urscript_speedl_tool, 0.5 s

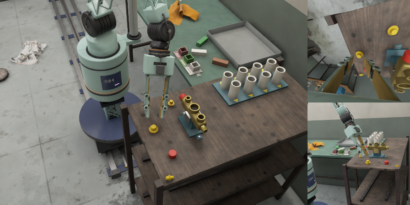R 7 948 806, -7 82 -57, 99 14 7, 45. Base. Camera 1035, 0 74 67, 100 0 0

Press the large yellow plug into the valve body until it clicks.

speedl(in_tool([-0.029, -0.009, 0.045, -0.13, 0.11, 0.22]), a=5)
rq_move(189)
set_base([0.000, 0.000, 0.000])
